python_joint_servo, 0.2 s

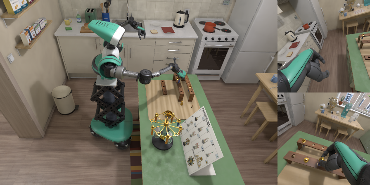R joints 91 20 -93 62 68 -48 64, 690 -25 185, 3 34 -94, 99 -11 -1, 1, tips 15 36 124, 16 59 125, 7 44 65, -10 41 57, -21 41 52. L joints 122 113 -78 134 88 -90 54, 327 405 380, 13 -23 -97, -87 -50 0, 16, tips 15 -25 124, 15 -69 126, 6 -43 74, -10 -40 66, -22 -39 59. Torso joints 290. Base. Camera 193 -1431 1278, 5 73 -68, 100 -3 4
right.servo_j([1.596, 0.345, -1.626, 1.083, 1.195, -0.846, 1.118])
right.gripper.move(0.001)
right.move_thumb(0.015, 0.036, 0.124)
right.move_index(0.016, 0.059, 0.125)
right.move_middle(0.007, 0.044, 0.065)
right.move_ring(-0.010, 0.041, 0.057)
right.move_little(-0.021, 0.041, 0.052)
left.servo_j([2.122, 1.980, -1.363, 2.346, 1.527, -1.568, 0.945])
left.gripper.move(0.016)
left.move_thumb(0.015, -0.025, 0.124)
left.move_index(0.015, -0.069, 0.126)
left.move_middle(0.006, -0.043, 0.074)
left.move_ring(-0.010, -0.040, 0.066)
left.move_little(-0.022, -0.039, 0.059)
torso.move(0.290)
base.move(0.000, 0.000, 0.000)

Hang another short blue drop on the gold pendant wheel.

right.servo_j([1.632, 0.394, -1.606, 1.149, 1.198, -0.899, 1.136])
right.gripper.move(0.000)
right.move_thumb(0.016, 0.047, 0.121)
right.move_index(0.018, 0.049, 0.121)
right.move_middle(0.007, 0.044, 0.063)
right.move_ring(-0.010, 0.041, 0.056)
right.move_little(-0.021, 0.041, 0.051)
left.servo_j([2.122, 1.980, -1.362, 2.347, 1.528, -1.569, 0.946])
left.move_index(0.015, -0.069, 0.125)
left.move_middle(0.006, -0.043, 0.075)
left.move_little(-0.021, -0.040, 0.059)
